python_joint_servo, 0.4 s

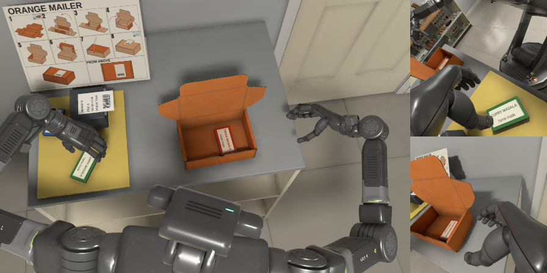R joints 31 46 -13 81 102 -76 -1, 485 -266 947, -28 73 -62, 93 36 0, 70, tips 15 4 124, 21 90 125, 4 89 125, -13 90 122, -28 92 108. L joints 43 76 -46 99 117 -85 -84, 340 358 925, -3 0 -100, 20 98 -1, 71, tips 15 -4 124, 21 -90 125, 4 -90 125, -13 -90 122, -28 -92 108. Torso joints 313. Base. Camera -80 -13 2048, 42 2 -91, 10 -100 2
right.servo_j([0.536, 0.794, -0.230, 1.410, 1.778, -1.322, -0.009])
right.gripper.move(0.070)
right.move_thumb(0.015, 0.004, 0.124)
right.move_index(0.021, 0.090, 0.125)
right.move_middle(0.004, 0.089, 0.125)
right.move_ring(-0.013, 0.090, 0.122)
right.move_little(-0.028, 0.092, 0.108)
left.servo_j([0.751, 1.328, -0.805, 1.730, 2.036, -1.488, -1.468])
left.gripper.move(0.071)
left.move_thumb(0.015, -0.004, 0.124)
left.move_index(0.021, -0.090, 0.125)
left.move_middle(0.004, -0.090, 0.125)
left.move_ring(-0.013, -0.090, 0.122)
left.move_little(-0.028, -0.092, 0.108)
torso.move(0.313)
base.move(0.000, 0.000, 0.000)

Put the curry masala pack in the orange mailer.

right.servo_j([0.536, 0.794, -0.230, 1.410, 1.778, -1.321, -0.010])
left.servo_j([0.709, 1.352, -0.811, 1.659, 2.037, -1.515, -1.612])
left.move_middle(0.004, -0.089, 0.125)
left.move_little(-0.028, -0.091, 0.108)
